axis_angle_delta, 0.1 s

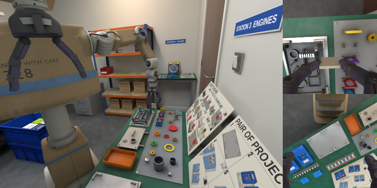R 284 10 1228, 0 0 -100, 0 100 0, 126, tips 0 -74 146, 0 74 147. L 49 605 876, 0 1 -100, 85 53 1, 30, tips 0 24 146, 0 -23 146. Base. Camera 674 -28 1287, -72 60 -34, 66 75 -7

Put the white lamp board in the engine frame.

right position: 0.0 0.0 0.0; rotation: 0.22 -0.97 0.08 0.1
left position: -3.3 -3.4 -1.2; rotation: -0.97 -0.13 0.18 0.4; gripper: 1.6; thumb: 0.0 -1.2 -0.4; index: 0.0 1.8 -0.6
base: 0.0 0.0 0.0
